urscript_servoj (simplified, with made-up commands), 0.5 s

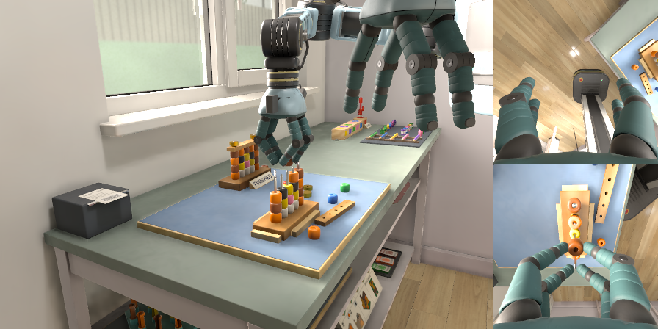R joints 105 42 -109 106 -82 79 107, 458 -151 158, 0 0 -100, -70 72 0, 18, tips 19 -17 131, 19 17 131, -19 9 129, -19 -10 128. L joints 114 48 -97 105 -72 97 -33, 446 185 289, 0 0 -100, 0 -100 0, 112, tips 19 66 131, 19 -66 131, -19 -66 131, -19 66 131. Torso joints 639. Base. Camera 684 526 337, -21 -94 -26, -97 23 -4
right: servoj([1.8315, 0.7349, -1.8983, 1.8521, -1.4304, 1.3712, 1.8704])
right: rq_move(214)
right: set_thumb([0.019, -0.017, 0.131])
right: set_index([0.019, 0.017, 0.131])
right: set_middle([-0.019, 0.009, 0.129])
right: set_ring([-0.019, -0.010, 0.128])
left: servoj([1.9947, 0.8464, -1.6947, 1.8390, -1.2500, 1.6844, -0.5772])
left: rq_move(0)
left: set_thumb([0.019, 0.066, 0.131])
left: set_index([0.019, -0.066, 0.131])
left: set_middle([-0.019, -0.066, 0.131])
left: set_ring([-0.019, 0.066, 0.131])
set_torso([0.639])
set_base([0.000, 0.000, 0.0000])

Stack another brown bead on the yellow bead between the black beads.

right: servoj([1.7816, 0.7324, -1.9264, 1.8494, -1.4810, 1.3207, 1.8779])
right: rq_move(248)
right: set_thumb([0.019, -0.013, 0.130])
right: set_index([0.019, 0.010, 0.129])
set_base([0.000, 0.000, 0.0001])
